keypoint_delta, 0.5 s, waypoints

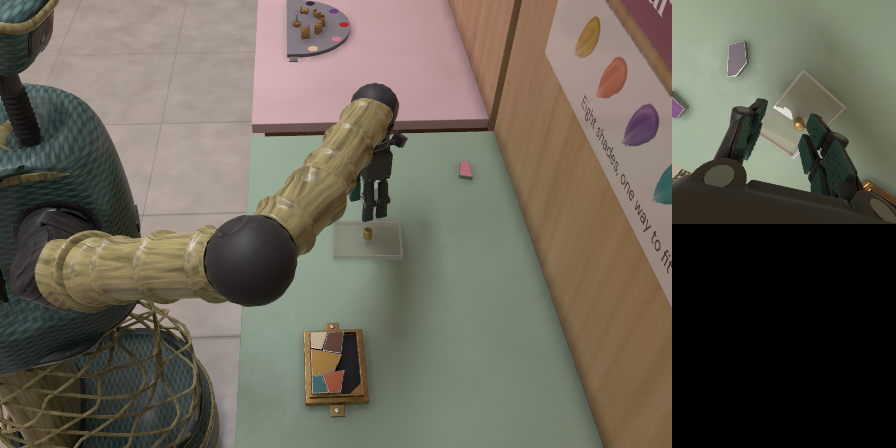R 77 967 1033, -1 100 -1, 37 -1 -93, 53. Base. Camera 1052, 1 71 71, 100 -1 0

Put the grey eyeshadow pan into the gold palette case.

R522526601495500499510501506
